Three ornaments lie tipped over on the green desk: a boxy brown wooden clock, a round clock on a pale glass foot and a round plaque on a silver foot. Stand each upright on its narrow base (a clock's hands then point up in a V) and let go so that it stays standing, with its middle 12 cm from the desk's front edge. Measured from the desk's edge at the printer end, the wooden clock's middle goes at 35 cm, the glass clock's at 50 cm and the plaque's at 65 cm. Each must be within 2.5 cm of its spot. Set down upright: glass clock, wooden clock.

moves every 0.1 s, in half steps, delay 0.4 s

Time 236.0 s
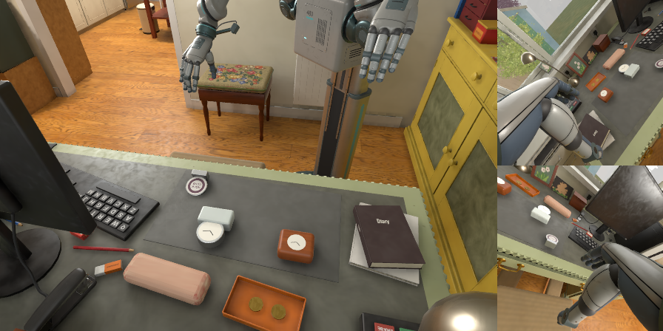C541 R457604477500600500448500415093t515490622i521603619m504605623r487605619l472601598e513514559 L561563404500600501552499585093t515510622i521397619m504395623r487394619l472398598e571507508

hold
Lm500501500
Li498500500m500515501r500508502l500502501
Li496500500m500539494r500536501l501519507
Li495500500m501558477r501558485l504543503
Lm502553465r503562465l508561482
Lm502532470r504541461l509550468
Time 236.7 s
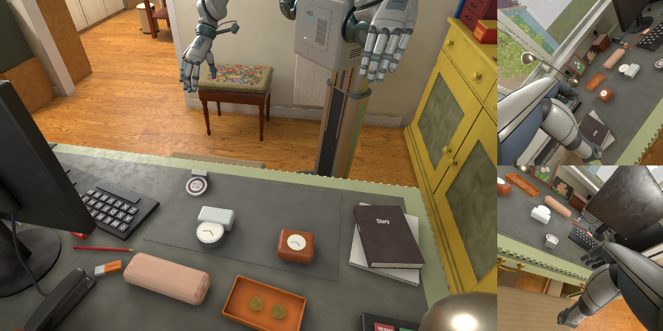C541 R457604477500600500448500415093t515490622i521603619m504605623r487605619l472601598e513514559 L561563404500600501552499585093t515510622i521397619m504396623r487394619l472398598e571507508

Li499500500r503518471l507528470
Lm501503493r501505486l503508486
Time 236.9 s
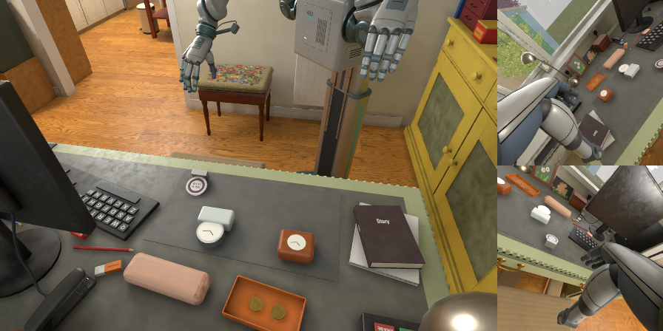C541 R457604477500600500448500415093t515490622i521603619m504605623r487605619l472601598e513514559 L561563404500600501552499585087t515510622i519397619m504420622r487415622l472408603e571507508

Lt500499500i500501500m500501497l502502493
R499500503 L491510504502504499500t500495500i500504501r500501497
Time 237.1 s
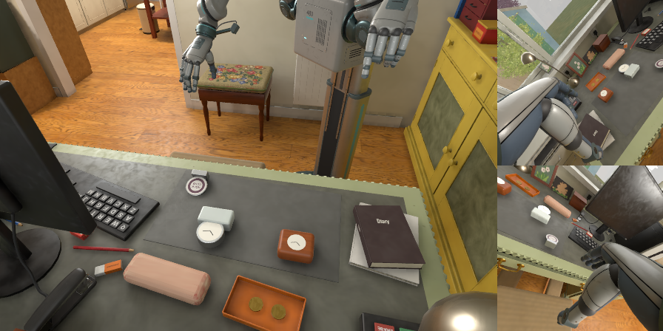C541 R457604477500600500448500415093t515490622i521603619m504605623r487605619l472601598e513514559 L561563404500600501552499585068t515510622i516397619m505457599r489458600l477451597e571507508

R498500505 L475526512503512497500
R496500510500502500500 L461540520506520493500t500495500
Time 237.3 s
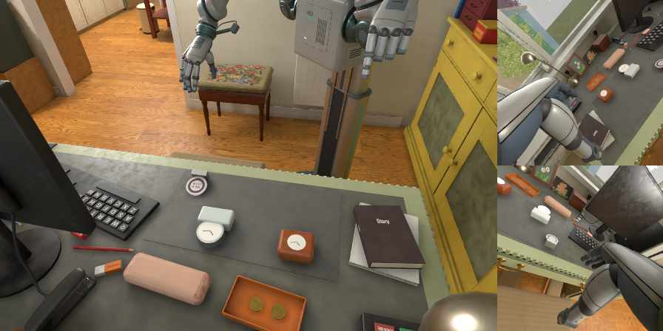C541 R457604477500600500448500415093t515490622i521603619m504605623r487605619l472601598e513514559 L561563404500600501552499585065t515510622i516397619m506463589r491468583l481466575e571507508

R491500516500504500500 L449550524507526491500t500495500r500500499
R489500522500506500500 L444558527507528491500
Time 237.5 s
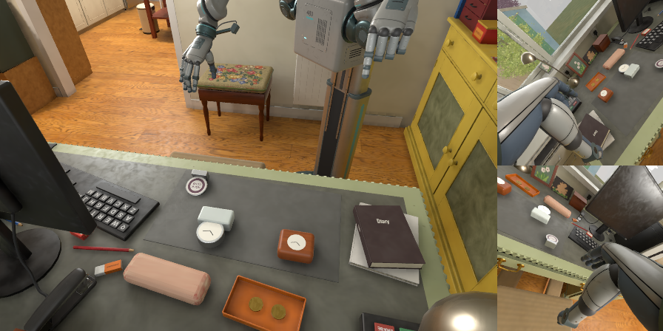C541 R457604477500600500448500415093t515490622i521603619m504605623r487605619l472601598e513514559 L561563404500600501552499585064t515509622i516397619m506463587r491468580l481467573e571507508

R487500527500506500500 L444560527507530491500t500499500i500498499e483506490
R486500529500506500500 L446558526505530491500t500487501i500510503m500501498r500501497l501501498
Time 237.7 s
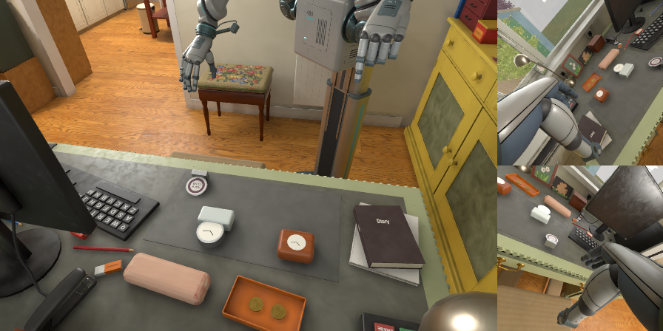C541 R456604478500600500448500415093t515490622i521603619m504605623r487605619l472601598e513514559 L557567406502600502557497582059t515505622i516400619m506463587r491469579l481467571e571507508

R487500531500506500500 L446558526505530491500t500499500i500501501m501500500r500500499l501500500
R488500530500506500500 L447558523505530491500m500500501
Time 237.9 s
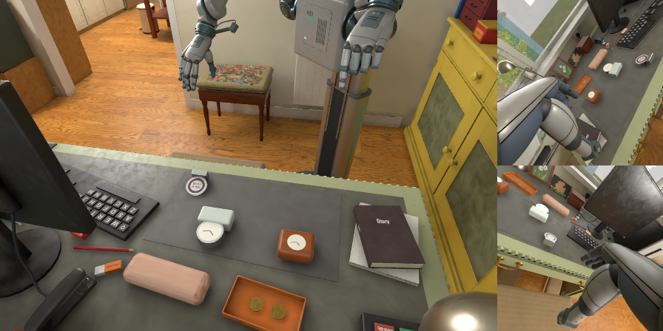C541 R455604480500600500446500416093t515490622i521603619m504605623r487605619l472601598e513514560 L552573409506600505565492575056t515503622i516401620m506463587r491469579l482467571e570507507

R488500529500506500500 L448558521503530492500t500500499i500502501m500500501
R487500527500506500500 L446558521503530492500t500503499i500501500
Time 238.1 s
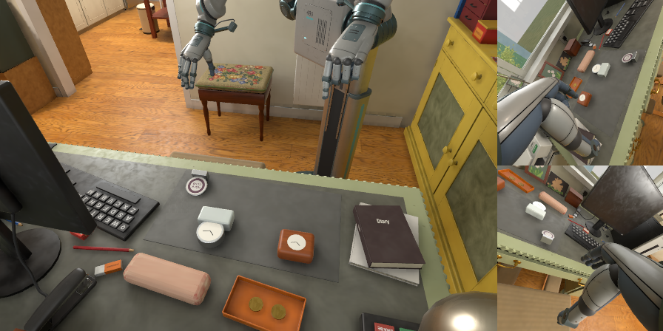C541 R454604483500600500444500417093t515490622i521603619m504605623r487605619l472601598e513513562 L546579412511599506573488567055t515502622i516400619m506463587r491469579l482467571e568508506

R489500522502504499500 L445558520503530492500t500502500e473512476
R492502518502504499500 L444556516502528493500
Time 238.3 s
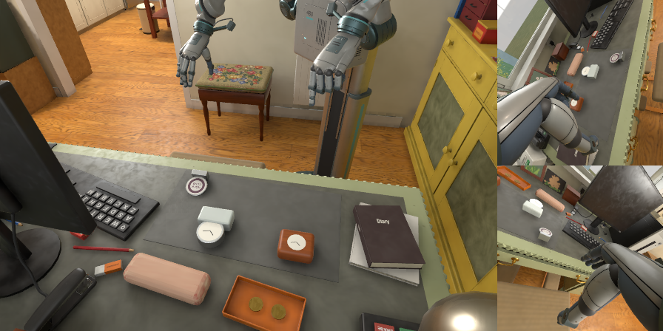C541 R453604486500600500442500418093t515490622i521603619m504605623r487605619l472601598e513513563 L540586415515599507580484558047t515496623i516404621m506464586r491469577l482468570e566508504

R494500513 L441558515500530496500i499500500
L441560513499530498500e490506454
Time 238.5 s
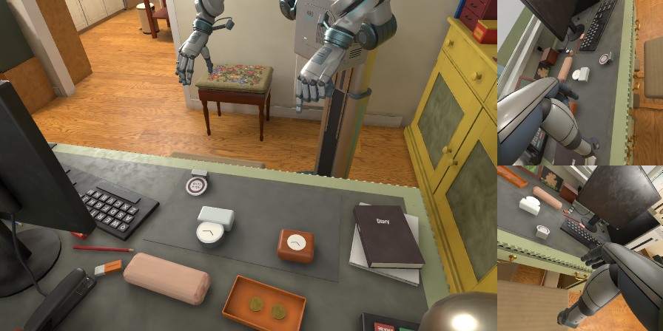C541 R451604489500600500440500420093t515490622i521603619m504605623r487605619l472601598e513512565 L534592417519598506585481548049t515498622i516404621m506464587r491469578l482468570e565509502

L435560511497530499500e489510451
R500502500 L431558506496530500500e477520458
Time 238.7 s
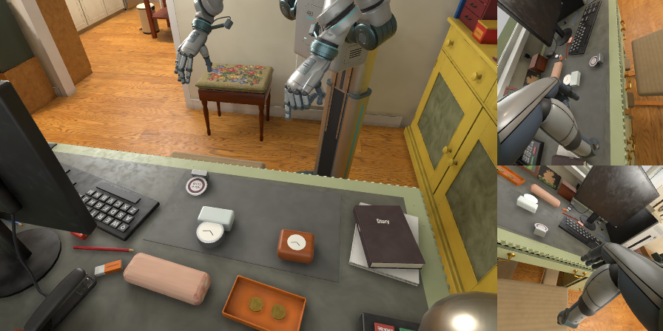C541 R450604492500600500439500420093t515490622i521603619m504605623r487605619l472601598e513512566 L528598419523597505590477538051t515500622i516405621m506464587r491468578l482468570e562510499

L427562505494530502500e469528459
L422562505493528505500e467532459
